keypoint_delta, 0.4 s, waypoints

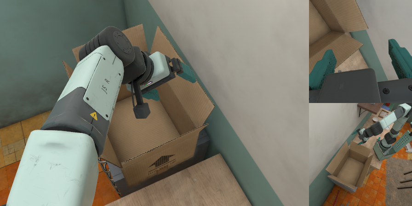R 23 543 378, 53 81 25, 82 -57 10, 94. Camera 1910, -3 85 52, 100 3 0

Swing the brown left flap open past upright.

done
